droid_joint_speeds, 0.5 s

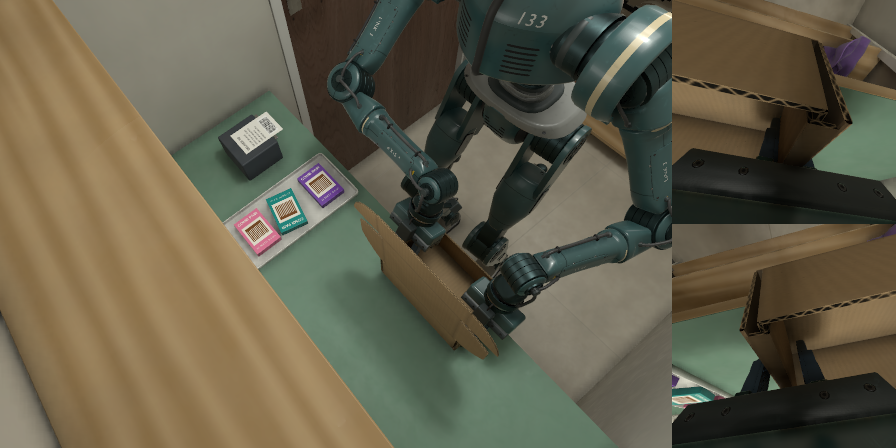R joints 57 -1 -90 85 32 -87 89, 431 96 37, 43 0 -90, 1 100 0, 35. L joints 0 37 -9 112 29 -77 19, 444 320 25, 44 -1 -90, 2 100 0, 13. Torso joints 439. Base. Camera 731 394 1060, -20 -40 -90, -77 63 -10

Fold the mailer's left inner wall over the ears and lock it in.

[0.09, 0.13, 0.23, 0.57, 0.17, -0.59, 0.37, 0.63, 0.03, -0.01, -0.02, -0.02, -0.01, 0.00, 0.00, 0.91, 0.001, 0.000, 0.000, 0.000]
